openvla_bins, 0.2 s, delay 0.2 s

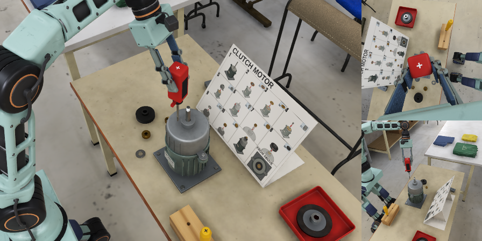R -10 -108 942, 35 74 57, -54 66 -53, 41. Base. Camera 1130, 0 -62 -79

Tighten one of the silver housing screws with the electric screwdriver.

125 105 135 128 110 106 52 128 128 128
